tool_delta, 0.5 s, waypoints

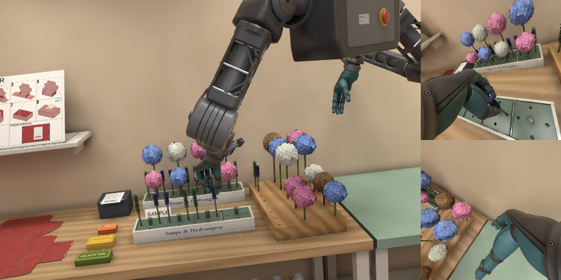R 487 277 1638, -19 84 -52, -20 48 85, 96, tips 15 -12 123, 21 106 124, 4 106 125, -13 107 122. L -45 476 1376, 5 100 1, 63 -2 -77, 19, tips 15 -28 125, 24 -63 125, 7 -62 125, -10 -41 63. Base. Camera 617, -2 21 98, 99 11 0

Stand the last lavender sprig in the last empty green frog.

R500500500 L500500488500500500508t500502500i500495500m500493500r500500502 B500500500
